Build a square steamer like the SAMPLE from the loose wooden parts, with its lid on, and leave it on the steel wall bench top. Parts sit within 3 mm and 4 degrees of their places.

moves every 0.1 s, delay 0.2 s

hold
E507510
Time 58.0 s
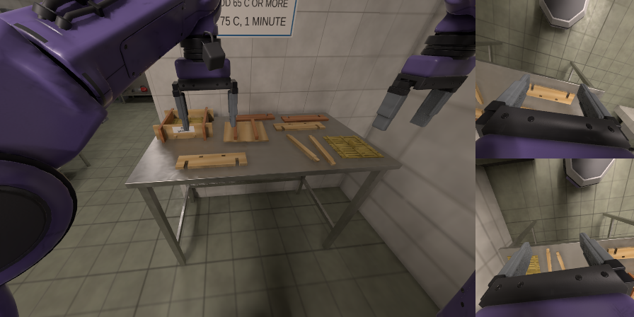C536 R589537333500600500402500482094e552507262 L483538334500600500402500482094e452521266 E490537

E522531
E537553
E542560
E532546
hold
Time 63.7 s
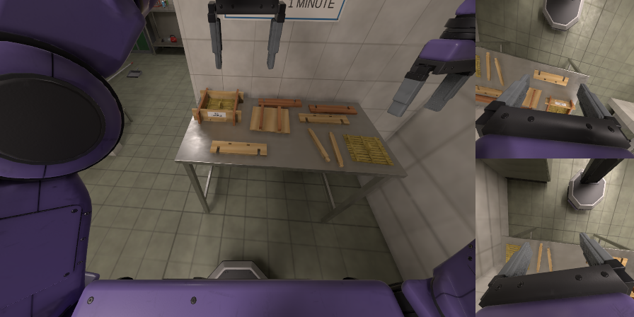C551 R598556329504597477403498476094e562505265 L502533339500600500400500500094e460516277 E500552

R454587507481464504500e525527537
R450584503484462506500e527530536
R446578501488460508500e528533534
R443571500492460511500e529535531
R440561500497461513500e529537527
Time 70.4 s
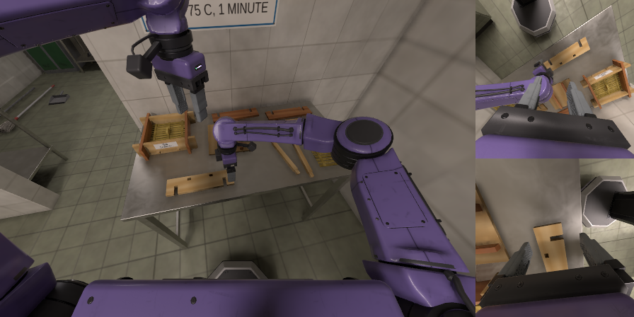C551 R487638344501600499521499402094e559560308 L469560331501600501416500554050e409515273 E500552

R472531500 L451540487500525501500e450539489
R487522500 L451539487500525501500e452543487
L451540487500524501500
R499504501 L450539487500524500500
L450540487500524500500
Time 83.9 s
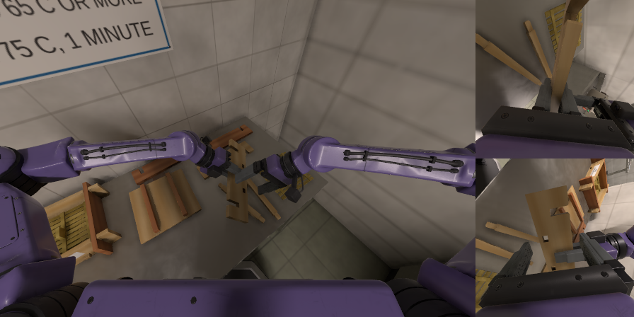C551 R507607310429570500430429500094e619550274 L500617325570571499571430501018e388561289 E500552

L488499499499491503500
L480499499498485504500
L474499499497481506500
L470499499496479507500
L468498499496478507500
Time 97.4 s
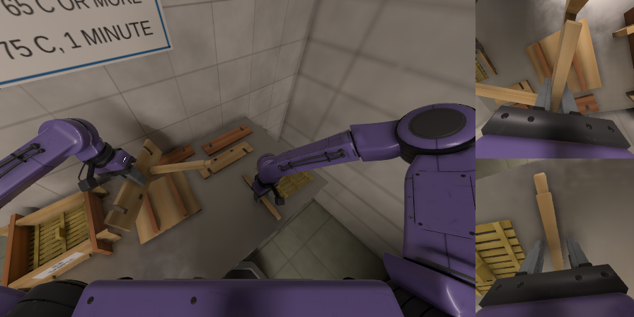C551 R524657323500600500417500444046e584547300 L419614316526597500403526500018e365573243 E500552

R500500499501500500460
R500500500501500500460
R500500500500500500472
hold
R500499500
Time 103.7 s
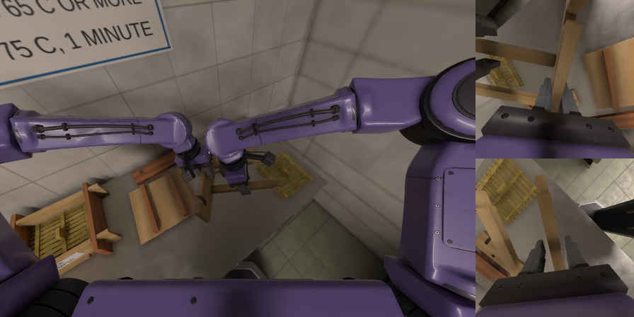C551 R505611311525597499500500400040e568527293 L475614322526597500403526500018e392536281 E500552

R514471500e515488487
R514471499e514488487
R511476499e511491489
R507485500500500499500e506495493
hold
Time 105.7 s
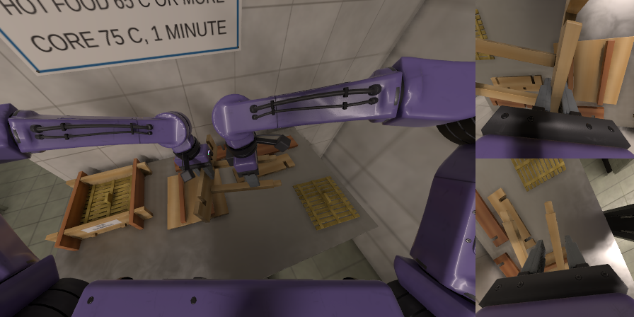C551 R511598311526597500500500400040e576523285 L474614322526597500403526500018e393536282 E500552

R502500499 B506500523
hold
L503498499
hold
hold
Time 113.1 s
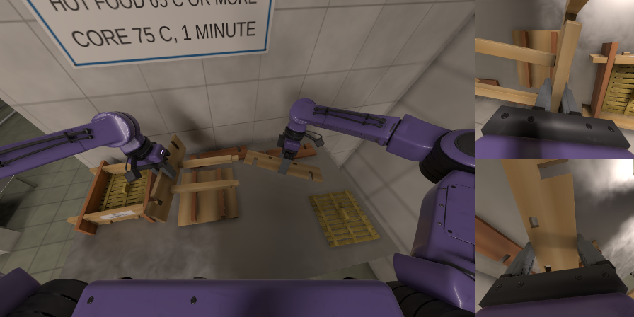C551 R543627342485595472474469409079e601555294 L442614322526597500403526500018e372550260 E500552

R492476486486520504500
R491476486487521505500
R491476486488521506500
R491476487489521508500e516500487
R490476488491520510500
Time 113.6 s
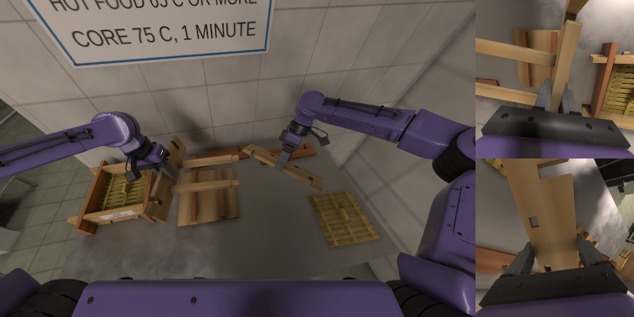C551 R539617336470587461452451427079e603551291 L442614322526597500403526500018e372550260 E500552

R490476488492520511500
R490476489493520512500
R491475489493520512500
R491475490494520512500
R491475490494520512500
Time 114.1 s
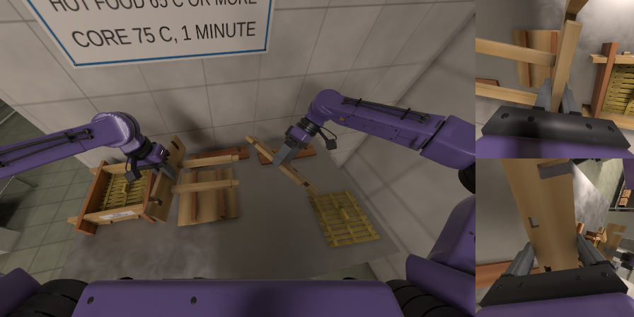C551 R535608332447577464442436450079e610551285 L442614322526597500403526500018e372550260 E500552

R490475490494520513500 L502499500
R491476490494520513500 L508500500500500497500
R491475491494520513500 L518502500500500494500
R492476491494520513500 L532505500500500490500
R492475491494520513500 L543507500501500487500
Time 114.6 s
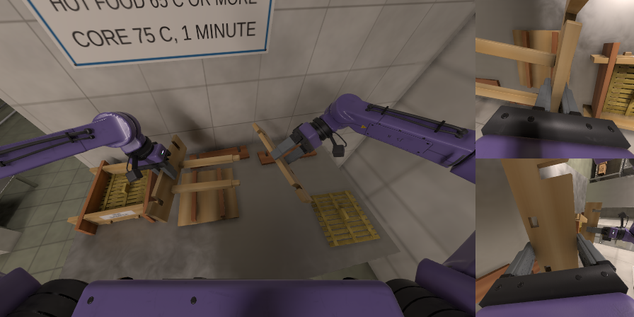C551 R531598328426563476443423473079e620553274 L443614322527596500404527500018e372550260 E500552

R492476491494520513500 L550509499501500485500
R491477492494519512500 L551508499501500485500e510502521
R485487494496515509500 L544507499500500487500e508503519
R480496496497509506500 L534504499500500489500
R482503498 L520502500
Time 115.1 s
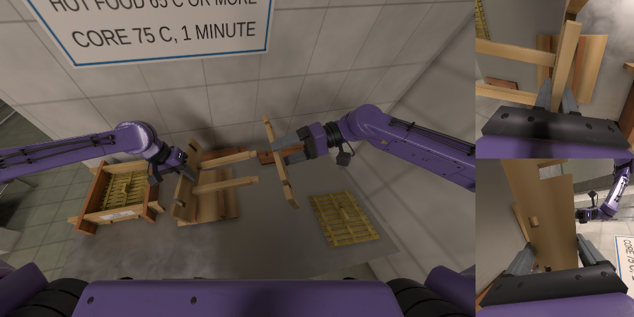C551 R527588324412547495453412495079e627558262 L461618322543590500410543500018e375549267 E500552

R489503499499502501500
hold
hold
hold
hold
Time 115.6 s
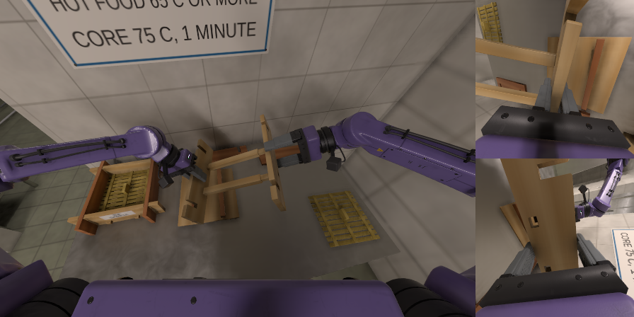C551 R522589324410544500456410500079e627559261 L468619322549587500413549500018e377550271 E500552

hold
R496503501
R492506501499500501500e498504507
R489507501e497502509
R488507500
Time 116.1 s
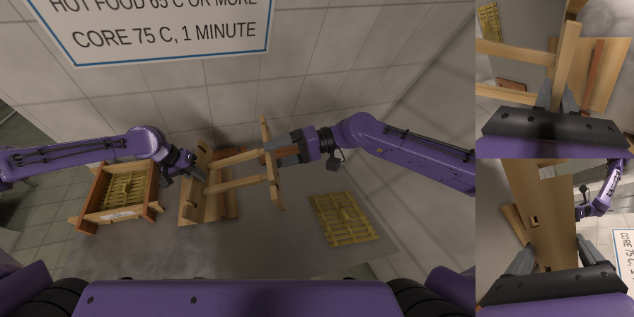C551 R522589324410544500456410500079e627559262 L468619322549587500413549500018e377550271 E500552

R488506500
R487506499501500500500 L500499500500500499500
R487505498
R487505498502500500500
R491503498
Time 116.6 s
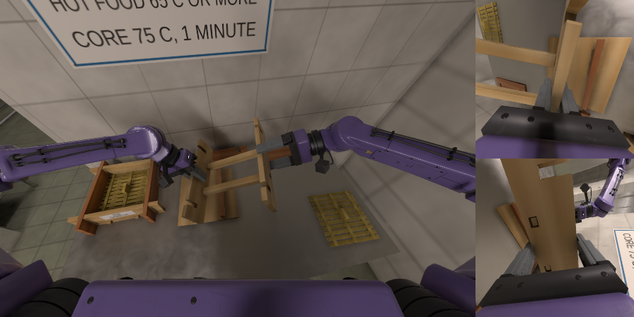C551 R516592324410544499456410500079e626558265 L468619322549587500413549500018e377550271 E500552

hold
L501499499
L501499499
R499500500
hold
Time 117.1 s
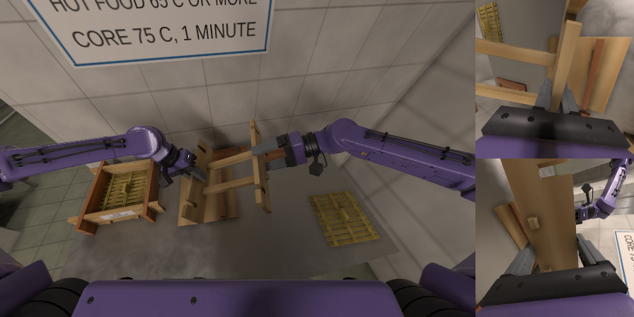C551 R514593324410544500456410499079e625558267 L467619322549587500413549500018e377550271 E500552

R499500500500500500515
hold
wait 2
R499500499500500501500
hold
hold
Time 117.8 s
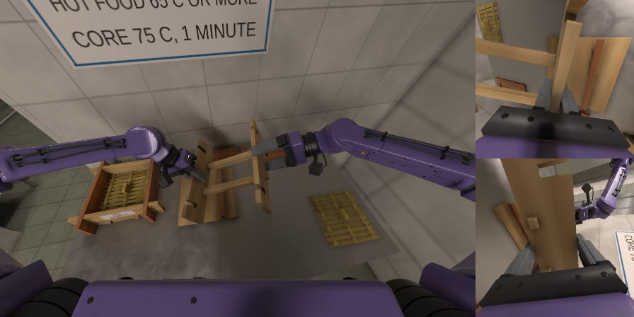C551 R514593324410544500456410499079e624558268 L467619322549587500413549500018e377550271 E500552

hold
R505497500
R514493500
R528488500
R543484499
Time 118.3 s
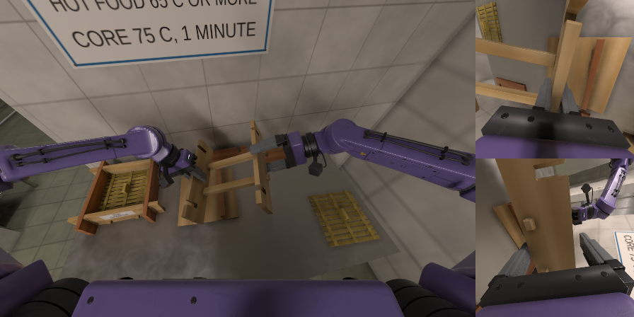C551 R514593324410544500456410499094e624558267 L468619322549587500413549500018e377549271 E500552

R554485497 L504499500500502499500
R561490495 L511501501501506500500
R563496494 L519504503501512501500
R565499494 L528507505502517502500
R565500494 L533509507502521502500
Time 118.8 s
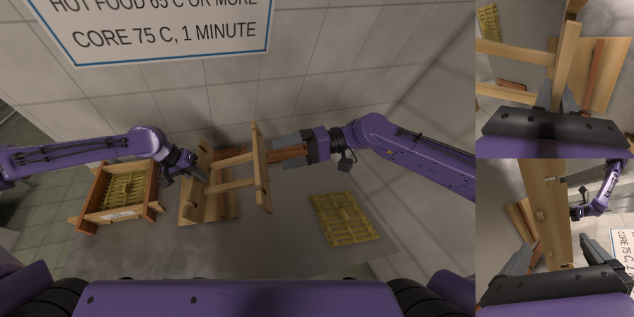C551 R530588323410543500457410499094e630563255 L469619322549587499413549502018e378549273 E500552

R565500493 L537509508502523502500
R565501493 L538509507502524502500e540503539
R565500492 L538509507502524503500e541506537
R565500493 L538509507502524503500e542509534
R565500493 L537509507501523502500
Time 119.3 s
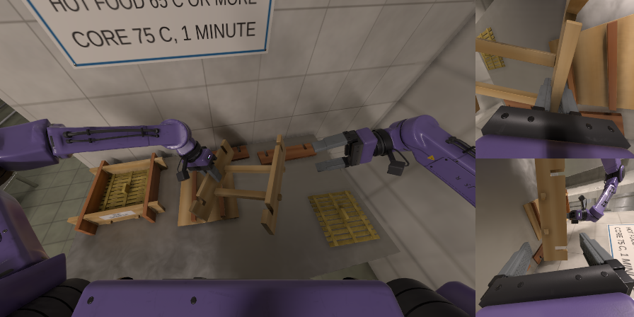C551 R557588321410543500457410499094e633573241 L481623325542590488415544529018e392547287 E500552

R564501493 L537509507501523502500
R563500493 L537509508502524502500
R557500493 L537509508502524502500
R547500494 L537509508503524502500
R533500496 L537509508503523502500e550517517
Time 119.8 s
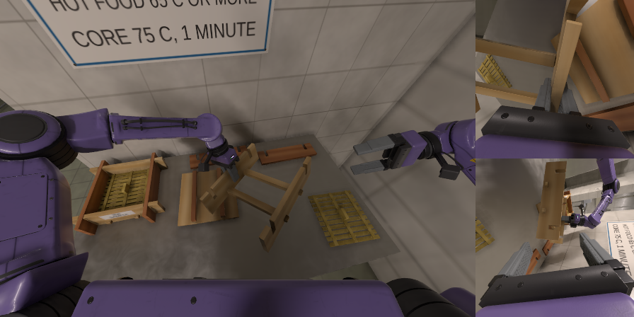C551 R583588318410543500457410499094e633578235 L497627328531592477428538557018e411550300 E500552

R518500498 L537509509504523501500
L537510509504524500500
L537510509504524500500
L537510509504524500500
L537509510504523501500
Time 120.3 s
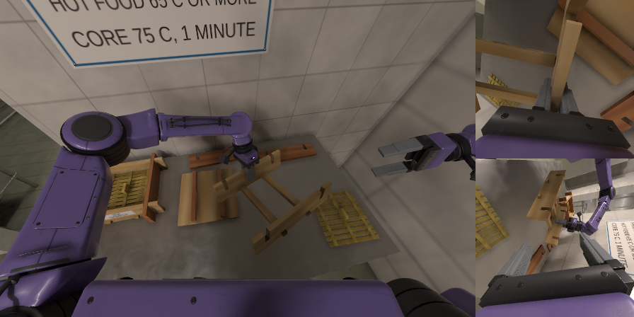C551 R597588316410543500457410499094e633578235 L512632332518595473451532581018e431556307 E500552

L537509510504523501500
L537509510504523501500
L536511510504523501500
L534515509504523501500
L528521507505518501500
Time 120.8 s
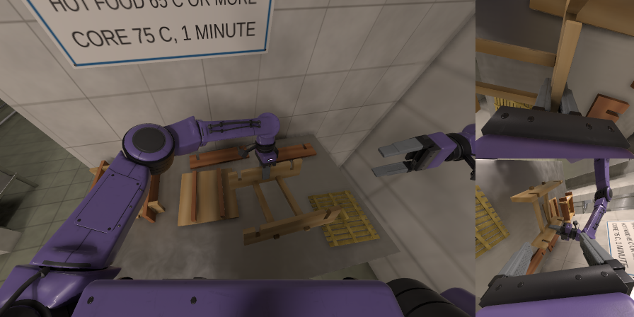C551 R597588316410544500456410499094e633578235 L527636336507596475481526595018e454564307 E500552

L518528503506512500500
L508530501507505499500e509517495
Re500500499 L501527499507502499500e496509503
L498519498506500499500e492503505
Re500505499 L497512498506500500500
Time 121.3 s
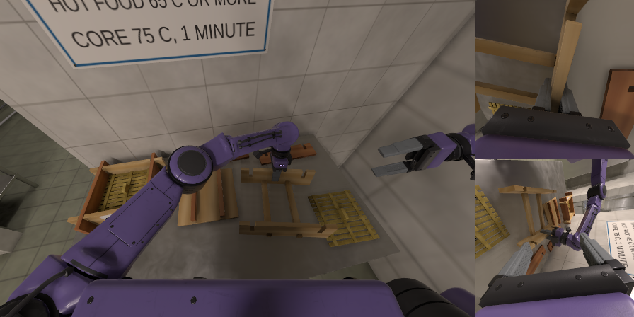C551 R597588316410543500457410499094e632577235 L538644339500598481504519598018e471573300 E500552

L498504498505500500500
L498502497505500500500
L499500497504500500500
L499501496504500500500
L499501497504500500500
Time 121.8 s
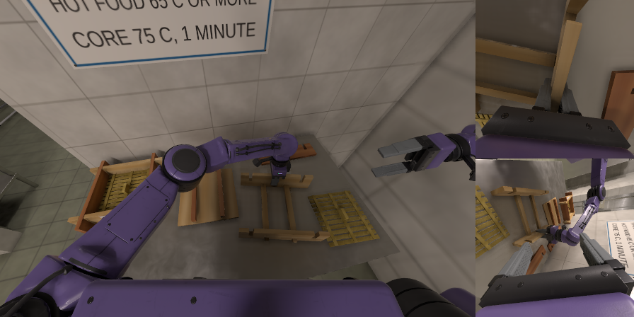C551 R597588316410543500457410499094e632578235 L538651338500600492505508600018e467573302 E500552

L499502497505500500500
L499501498504500500500
hold
hold
hold
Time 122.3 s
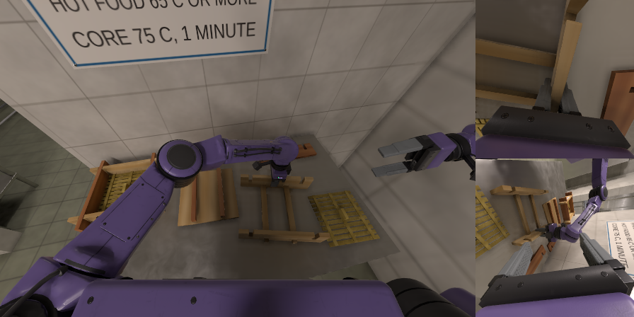C551 R597588316410543500457410499094e633578235 L538652337500600498504502600018e465571303 E500552

hold
R489502500500500499497 L500501499501500500522
R476504501500500497492 L500499499
R459507503500500495500 L500488500
R446509504500500494494 L499474501
R438511505500500493500 L496457502
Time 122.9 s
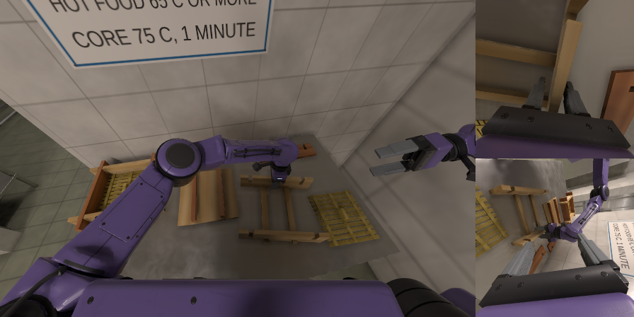C551 R594589317410544500456410499086e632578235 L538652337501600500505500600040e465570303 E500552

R435512505500500493495 L489449504500499500507
R434512505500501493500 L472458512500498500500
R433512505501501493494 L455476520500496500508
R433512505501501493500 L441492527500495500500e452486509
R433512505501500493495 L435499529500494500508e450491508
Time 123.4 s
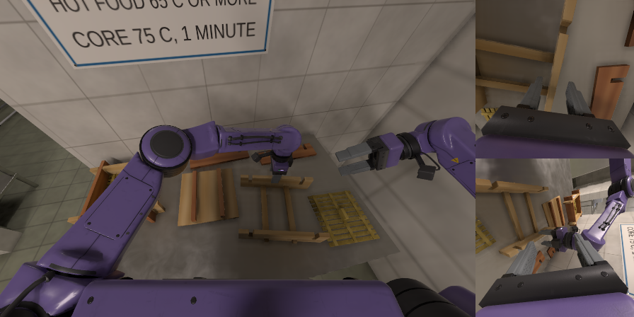C551 R570593319415553499447415500075e633575238 L535637338501600501504499600047e460560304 E500552

R433512505500500493500 L434501530501494501500e451496506
R434511505500500493494 L434501529501494501508e452497503
R434512505500501493500 L435501529501494501500e455499501
R434512505500501493495 L434501529500494501508e458500499
R434512505500501493500 L434501529500493501500e459502497
